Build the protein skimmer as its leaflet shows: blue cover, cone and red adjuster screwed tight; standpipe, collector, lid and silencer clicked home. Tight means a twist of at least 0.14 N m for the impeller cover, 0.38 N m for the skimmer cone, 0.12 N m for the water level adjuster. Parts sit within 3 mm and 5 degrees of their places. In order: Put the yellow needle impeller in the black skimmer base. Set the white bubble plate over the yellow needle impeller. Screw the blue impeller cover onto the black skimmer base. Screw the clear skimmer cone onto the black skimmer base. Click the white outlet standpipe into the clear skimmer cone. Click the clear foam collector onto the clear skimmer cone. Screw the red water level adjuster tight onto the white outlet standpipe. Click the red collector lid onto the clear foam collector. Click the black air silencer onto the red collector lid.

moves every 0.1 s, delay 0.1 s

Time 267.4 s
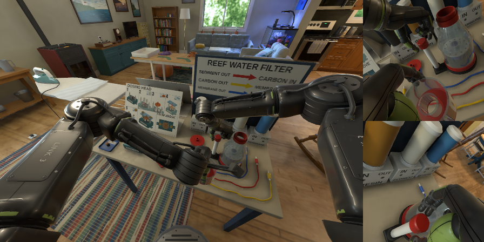C541 R542612349500600500595500532041t515519624i523575625m506575625r490540566l479539560e578533310 L521609307516599496475500403084t515501624i524402626m506402625r490457556l478458551e434550315 E500542

Rt500505500i500495500m500496500
Rt500504500m500496500
Rt500504500i500495500m500496500
Rt500499500i501500500m500496500
Rt500499500m500495500
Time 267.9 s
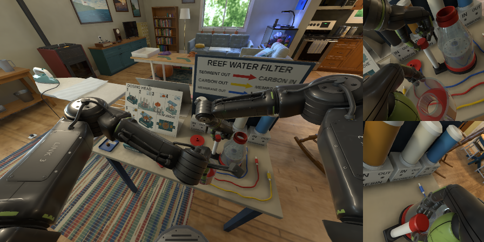C541 R542612349500600500595500532028t515525625i524569626m506567625r490540566l479539560e578533310 L521609307516599496475500403084t515501624i524402626m506402625r490457556l478458551e434550315 E500542

Rt500506498i499497499m500499499r500500499
Rt501514497i499493499m500496498r500500497l500500498
R498501501500501500500m500496498l501500497
R498500501500503500500t501514497i499492498m500494498r500500497
R499500502500505500500t501514497m500493498r500500497l501501497
R499501502500506500500t501514496i498491497m500492497r500500497
R499500501500507500500t502515496r500500497l501500498
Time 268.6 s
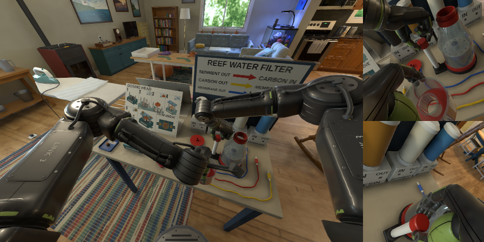C541 R542612349500600500596500527025t514527624i524567625m506567625r490540562l479539556e577533310 L521609307516599496475500403084t515501624i524402626m506402625r490457556l478458551e434550315 E500542

R499500501500507499500t502516496r500500497l500500498
R498500501499505499500t503517495i499491498m500492497l500500498
R498500501499503500500t504519495i499490498m500491497r500501497l500500498
R499500501500501500500t505521493i498489497m500490496l500501498
hold
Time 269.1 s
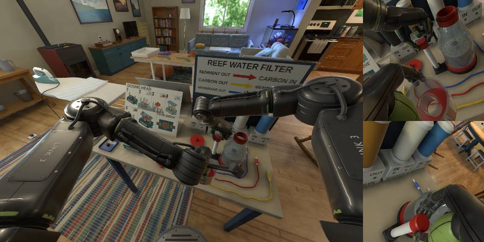C541 R542612348500600500598500519024t513528624i525567625m506567625r490541558l479540553e575534311 L521609307516599496475500403084t515501624i524402626m506402625r490457556l478458551e434550315 E500542

Rt506521494r500501499
Rl500501499
R499498501
R499496501r499501499l500501499
R499496501
hold
R498497501
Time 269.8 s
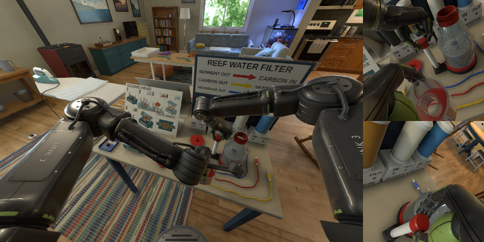C541 R542612348500600500598500519024t513528624i524567625m507567625r490542556l478542551e575534311 L521609307516599496475500403084t515501624i524402626m506402625r490457556l478458551e434550315 E500542

Rt507521493r500501500
hold
R498500502
R498502502500501500500
R498502501500503500500
R499500501500505500500
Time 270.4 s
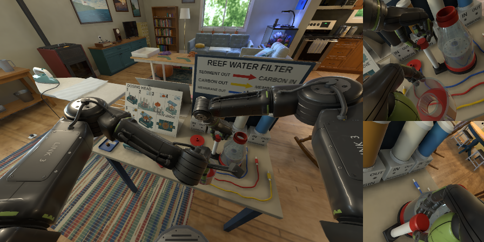C541 R542612348500600500598500518024t514528624i524567625m507567625r490543556l478542551e575534311 L521609307516599496475500403084t515501624i524402626m506402625r490457556l478458551e434550315 E500542

R499500501500507500500
R499500501500508500500e502498499
R499500500499507500500t508520493i498488496m499489496
R499500500499506500500
hold
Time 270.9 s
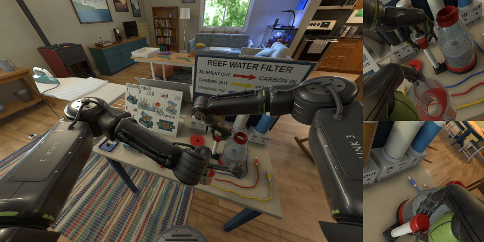C541 R542612348500600500600500507024t513528624i524566625m507567625r490543556l478542551e574535311 L521609307516599496475500403084t515501624i524402626m506402625r490457556l478458551e434550315 E500542

Rt510521493i498489497
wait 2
R499500501500505500500
R499500501500508500500
R499500501500506500500t511521494
hold
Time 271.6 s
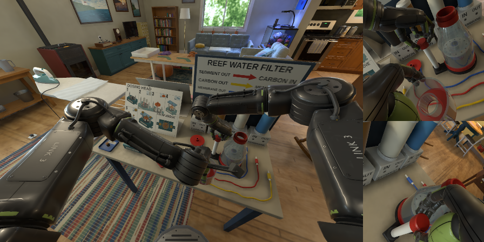C541 R542612348500600500600500500023t512528624i525566625m506567625r490543556l478542551e573535312 L521609307516599496475500403084t515501624i524402626m506402625r490457556l478458551e434550315 E500542

Rt513521494
hold
Rt510516496i497491498m499492498
Rt503505499i499497499m500497499
Rt500499500i500501500m500501500
Rt500497500i500503500m500503500
Rt500495500i500505500m500505500
hold
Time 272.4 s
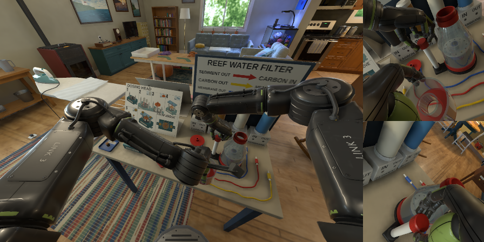C541 R542612348500600500600500498028t512526624i526569625m506569625r490543556l478542551e573536312 L521609307516599496475500403084t515501624i524402626m506402625r490457556l478458551e434550315 E500542

Rm500501500
Rt501498500i499501500r500498503l500498504
Rt502499500m500499500r500497504l500499503
Rt502499500i498500500r500498507l501498506
Rt502500500i499500500
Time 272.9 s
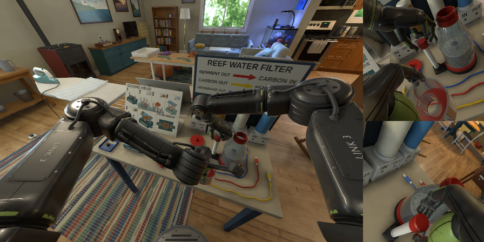C541 R542612348500600500600500498035t513522624i525572625m506571625r490541559l478540554e573536312 L521609307516599496475500403084t515501624i524402626m506402625r490457556l478458551e434550315 E500542

Rr500500504l500500503
Rr500500502l500500502
R499499501t500497500i500503500m500503500r500500502l500500502
R499492501r500500502
R499482501t500495500i500505500m500505500
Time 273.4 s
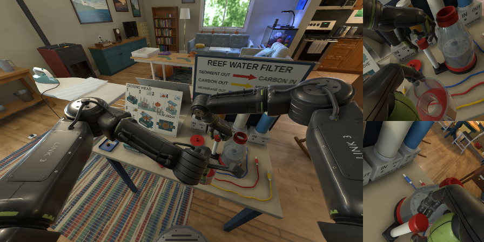C541 R542611348500600500600500498037t515521624i524573625m506573625r490540565l478539559e573536312 L521609307516599496475500403084t515501624i524402626m506402625r490457556l478458551e434550315 E500542

R502468501502499500500m500504500
R507456501504497500500e519465483
R516449501508495500500e526456474
R524448501512493500500e538462466
R535457501516491501500e552477460
